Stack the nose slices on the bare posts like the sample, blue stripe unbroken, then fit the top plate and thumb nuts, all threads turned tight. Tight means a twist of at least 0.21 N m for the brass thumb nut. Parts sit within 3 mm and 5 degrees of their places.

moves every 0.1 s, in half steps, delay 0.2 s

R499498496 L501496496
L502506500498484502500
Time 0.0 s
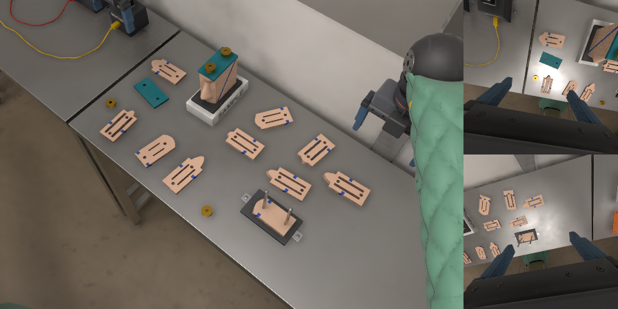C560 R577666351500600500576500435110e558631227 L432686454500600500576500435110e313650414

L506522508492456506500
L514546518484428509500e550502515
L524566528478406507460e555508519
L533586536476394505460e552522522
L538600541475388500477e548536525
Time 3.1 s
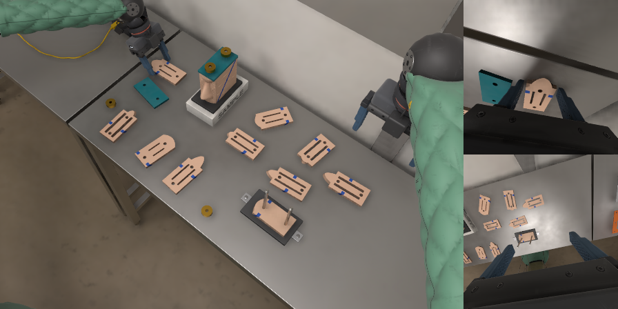C560 R577666351500600500576500435110e558631226 L450755476530593478560499580066e325676425

hold
L499494496
L499490494
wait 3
L500498498500500500460
L500496498500500500460
L498496498500500500460
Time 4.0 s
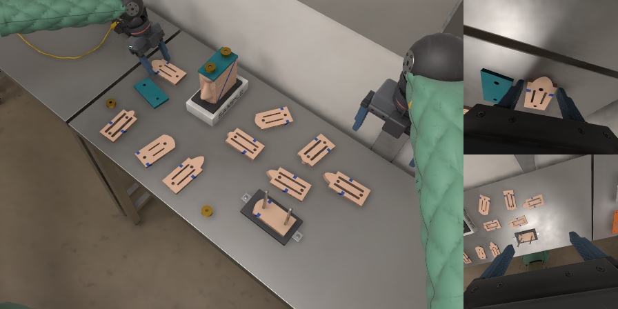C560 R577666351500600500576500435110e558631227 L450754476530593478560499580066e324676425

L499494496500500500460
L499496496500500500490
L500496498500500500490
L500484498500500500490
L501454496
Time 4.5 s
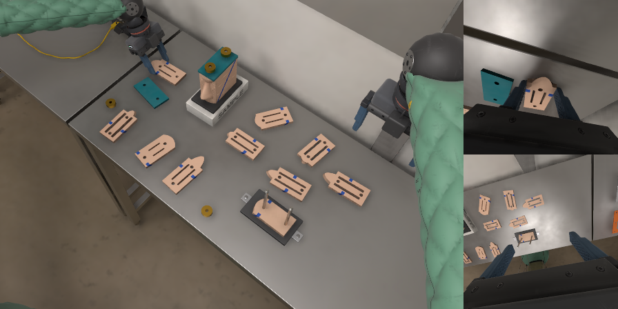C560 R577666351500600500576500435110e558631226 L449754476531593478560500580055e324676425

L504418491
L512386484e520460494
L518372473e525448491
L529364464
L537376453
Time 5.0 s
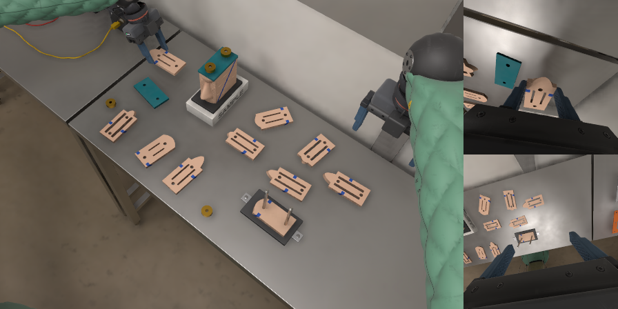C560 R577666351500600500576500435110e558631226 L452733473531593478560499580055e324668423

L550382444e546454494
L559392431500502500500e551448491
L565408421e557454493
L572418410500502500500e563458494
L575434406e569464495
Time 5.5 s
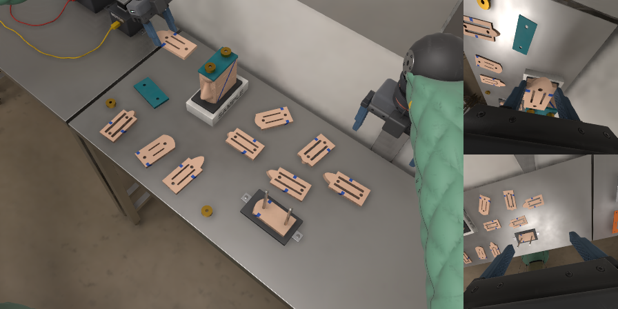C560 R577666351500600500576500435110e558631227 L465705458530593478560499580055e331655420

L580444403500502500500e573468494
L585456398e580468492
L585466396e582470490
L588474395e585472489
L588484393498502498500e589478489
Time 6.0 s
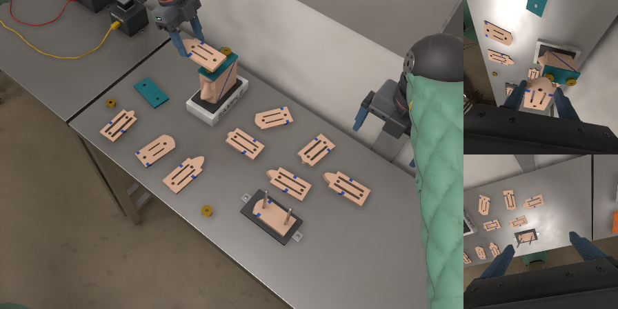C560 R577666351500600500576500435110e558631227 L486692434529593478561500579055e345644417

L585492396e591482488
L585500398500502500500e595486487
L585506396500502500500e598488483
L583512396e599492482
L583518396e601498480
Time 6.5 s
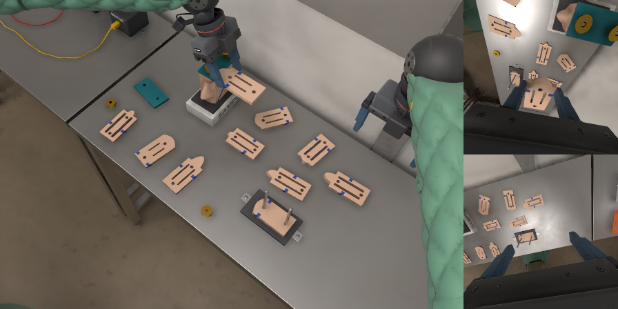C560 R577666351500600500576500435110e558631227 L509692407529593477562500578055e366637412

L583524398500502498500e603502479
L580532401e604508477
L577542405e602514476
L569550413e598520477
L558554427e588526481
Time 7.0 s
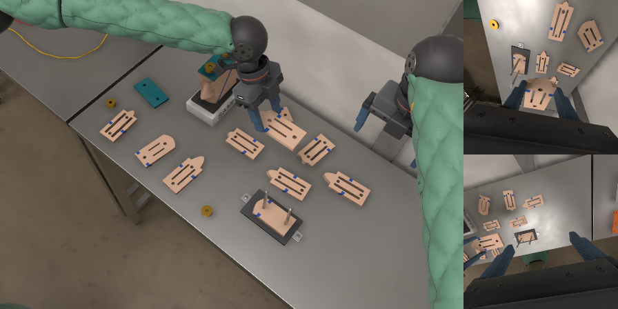C560 R577666351500600500576500435110e558631227 L531700381529593477563500577055e389634405

L537550453e564528490
L520542474e546528496
L504526491e528526502
L497514497e519524504
L496504499e516518504
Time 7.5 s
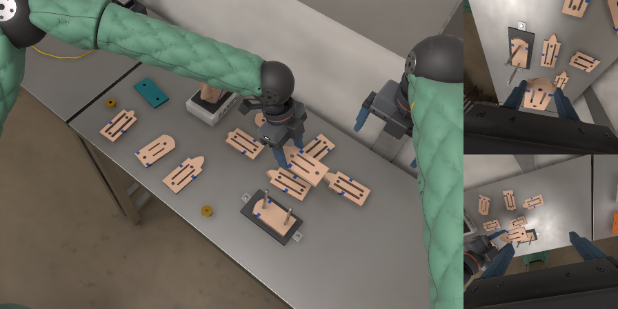C560 R577666351500600500576500435110e558631227 L541712369529593477563500578055e401637402

Le516516502
hold
hold
hold
hold
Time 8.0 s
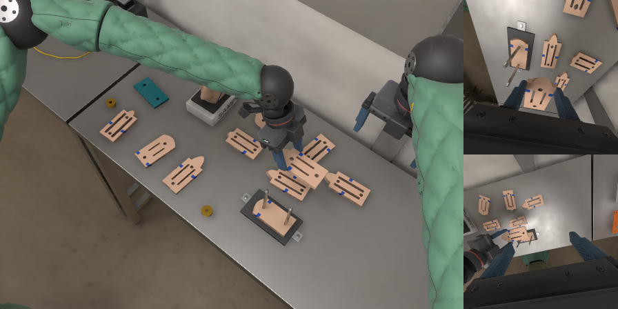C560 R577666351500600500576500435110e558631227 L541713369529593477563499577055e401638402

hold
hold
L496496501
L493498503
hold
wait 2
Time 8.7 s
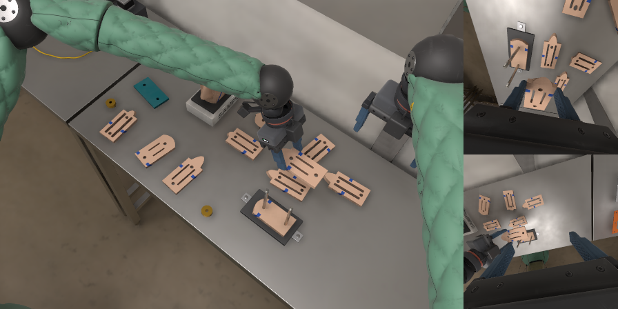C560 R577666351500600500576500435110e558631227 L540713370529593477563499577055e401638403

L478496479500502502500
L459498456502502502500e495490497
L442498438503502503500e488476491
L439500435503502505500e490476490
L448512447
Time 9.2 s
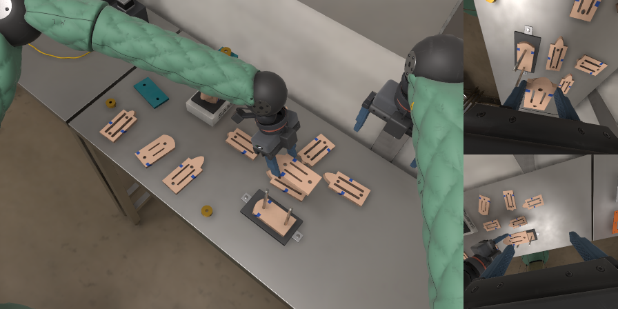C560 R577666351500600500576500435110e558631227 L534714362528594478564499577055e397633401

L465524465501500504500
L481528483
L494524492
L497522497
L497520497
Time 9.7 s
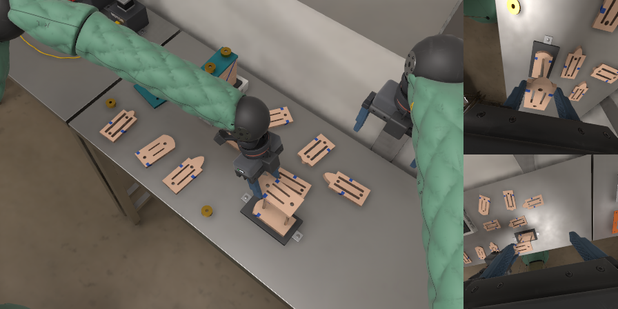C560 R577666351500600500576500435110e558631227 L526719354525595479564500577055e396631400

L494522501
L496518501
L496510501
hold
hold
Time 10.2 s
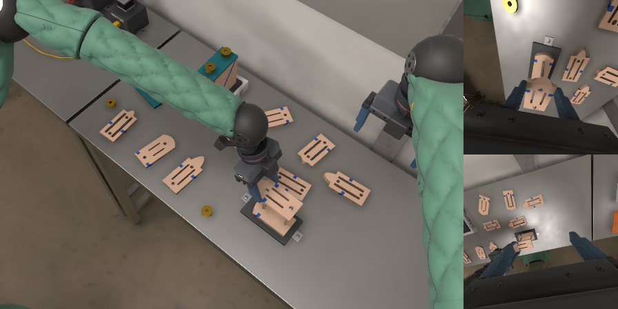C560 R577666351500600500576500435110e558631227 L526724354526594478564500577055e396633402

hold
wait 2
L496496501
L496490501
L496486501
L496486501
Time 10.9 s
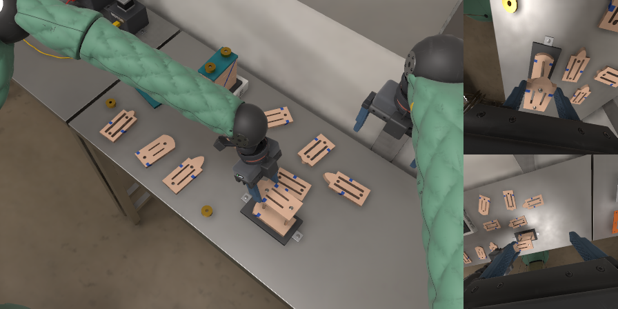C560 R577666351500600500576500435110e558631227 L527724354525594478564501577055e397633401

L496490499
hold
hold
hold
L496498501503500503500e520502492
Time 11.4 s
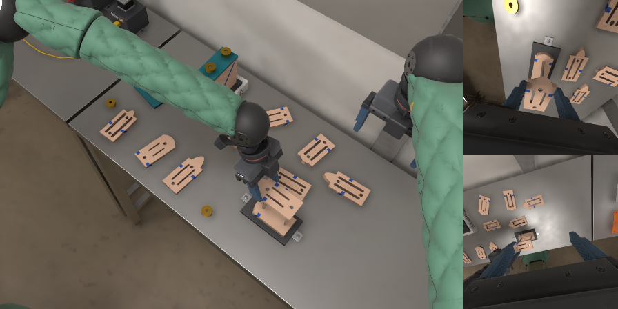C560 R577666351500600500576500435110e558631227 L527722354525595479564500577055e397632401

L496502499507500506500
L496508499
L498512500502500502500
hold
hold
hold
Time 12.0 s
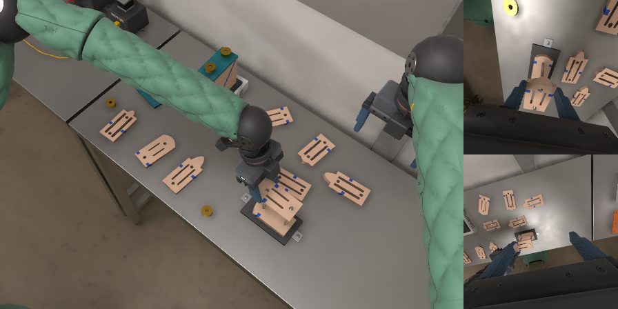C560 R577666351500600500576500435110e558631227 L527725353522596481564500577055e399631399

hold
hold
hold
hold
L496522499497500495500
L496548499492500490500
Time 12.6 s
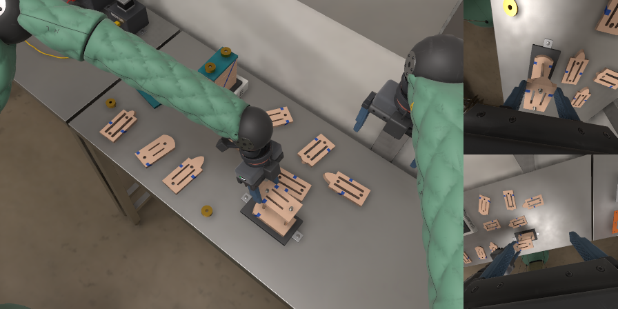C560 R577666351500600500576500435110e558631227 L527725354522596481564500577055e399631399

L496570501e517552526
L496574501e527546516
L498572500e533542510
L496564499e529540509
L496544499
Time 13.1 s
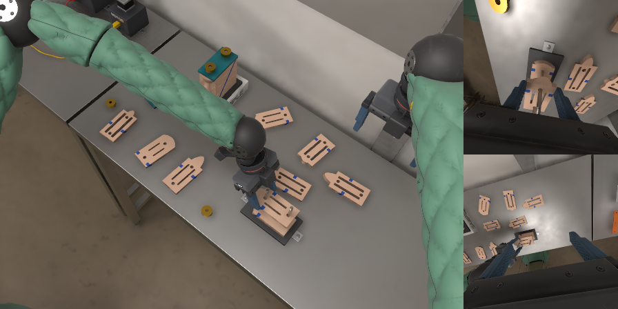C560 R577666351500600500576500435110e558631227 L527740354526594478564500576055e402639403

L496526499500500498520
L496510499
hold
hold
hold
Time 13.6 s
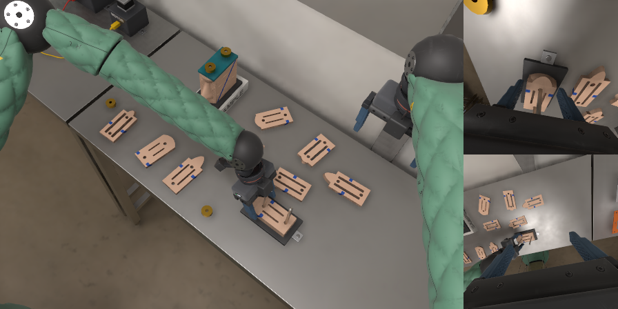C560 R577666351500600500576500435110e558631227 L526749354526594478564500577075e404642404

hold
hold
L490468508
L485434519
L484402535500498500500e460488511
R492496500500504500500 L488388551e457486511
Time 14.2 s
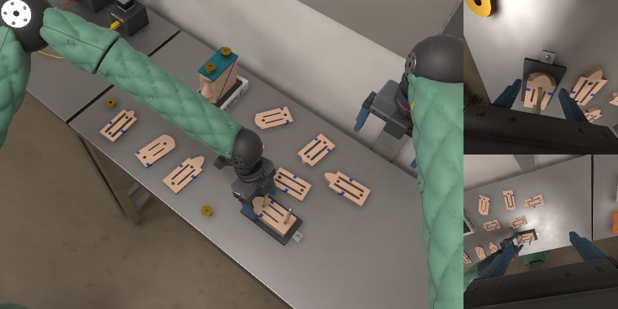C560 R577666351500600500576500435110e558631227 L525743355526594478564500576075e400640404

R475508502498526502500 L499386566498496500500e465492510
R454522506497554505500e491490521 L515396579498496498500e477504509
R434532510496578507500e481476520 L527414586498496498500e498516510
R422538511495594511500e481474520 L539430591498494498500e517524508
R409544514495602513500e483478519 L545452590498494498500e531530507
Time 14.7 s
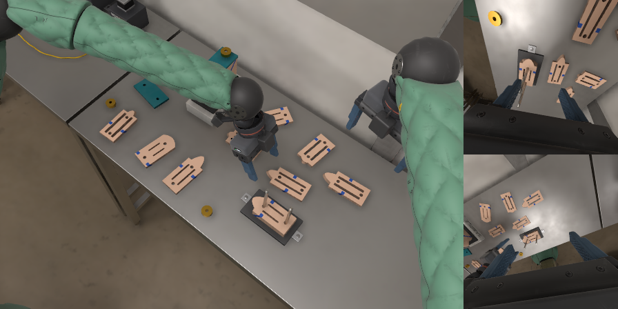C560 R569670352496600499551501414110e555627227 L527717373528593478562500578075e390636406

R402550517497602512500e486482515 L548474585498494498500e544536506
R393556519501602513500e483480512 L542498569e544540504
R384560521503602513465e479474510 L529516546
R378564521506602512500e472468514 L513524524500498498500
R378562523508598510500e462458522 L502516509
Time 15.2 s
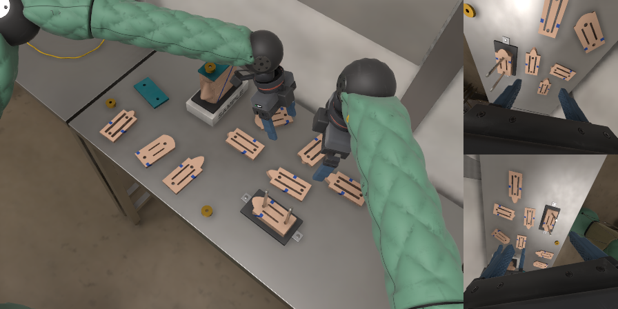C560 R544685357486599506462500408110e549619227 L538712393530593478559501581075e396642407

R380564524510596509500e450448532 L498508502
R379566526511596507500e430432546 L496502499
R388564524511590505500e410424561
R399558522510582502500e391420574
R412552519510574502500e392432578
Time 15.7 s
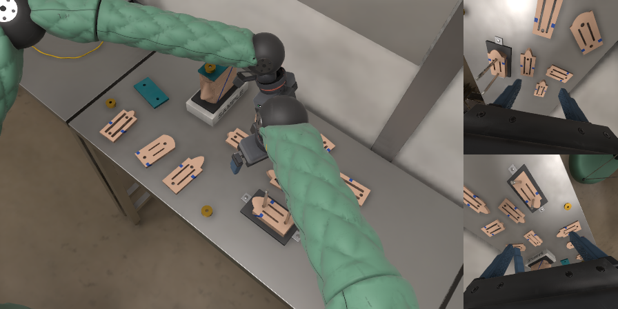C560 R514703363492597523405500468093e532602233 L539715394531593478558500581075e396643408

R421548515510570500500e408452579
R426548512509568498500e417468584
R427546512509566498500e416476590
R423550513509566498500e404480599
R420552510507564497500e398488606
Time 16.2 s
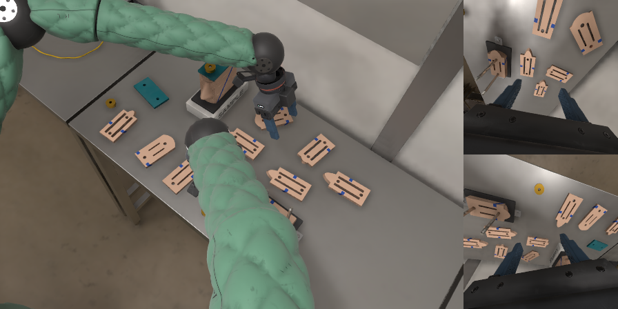C560 R494716367510595531405500531075e504587250 L539715394531593478558500581075e397643408

R415558511507556497500e413506609
R409566512505544497500e457530609
R413570511502528498500e505550602
R432562509e538558585
R458548505e551554563
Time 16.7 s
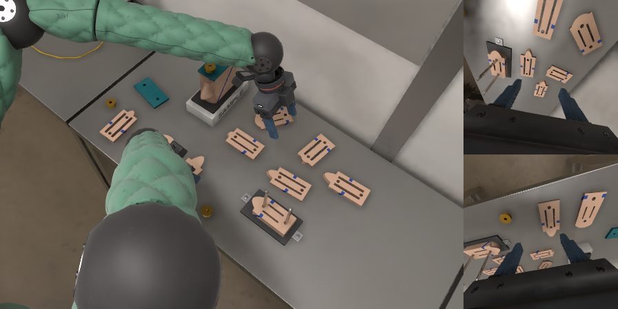C560 R472733371526593527427501568075e485588274 L538715394531593478558500581075e397643408

R480530499502500500500e548544542
R493514496e537532527
R497504497
hold
hold
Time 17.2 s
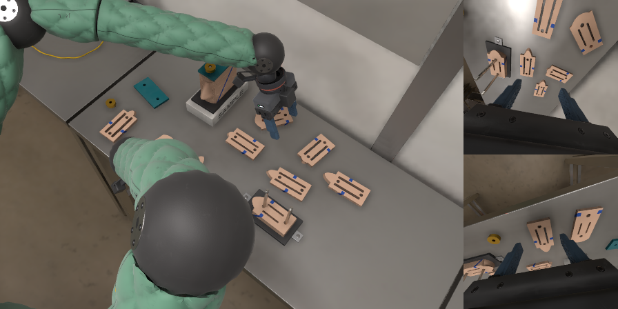C560 R466741372526593527428500569075e492595282 L539715394531593478558500581075e396643408

hold
hold
hold
hold
R499496496
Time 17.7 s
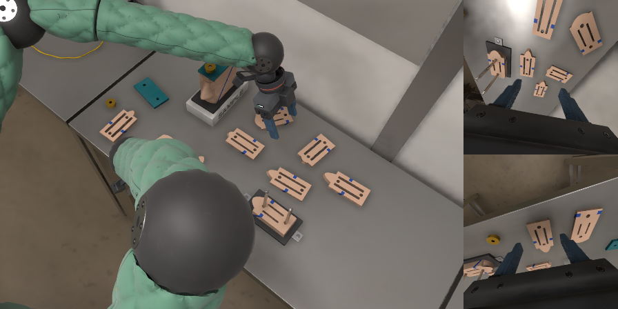C560 R466741372526593527428500569075e492595282 L539715394531593478558500581075e397643408

R499494494 L503496495
L504498493
hold
hold
hold
R498520498e531532526
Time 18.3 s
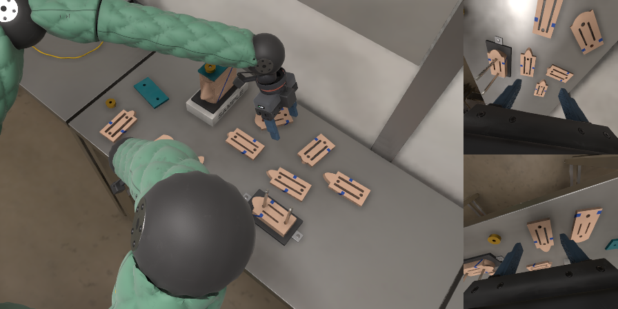C560 R466740371526593527428500569075e492595282 L539715393531593478558500581075e397643407

R498542500e547552544
R500554500e540554550
R502550498e537552545
R501540496e539552538
R499524496e539544525
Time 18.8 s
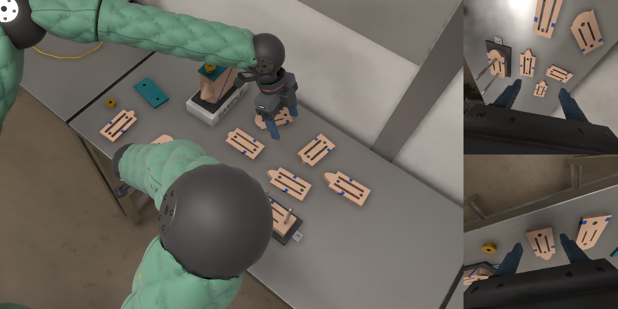C560 R466751372526593527428500569075e499603289 L539715394531593478558500581075e397643407

R499510496e527530518
Re516520512
hold
hold
R500498498500500500460 L500496498
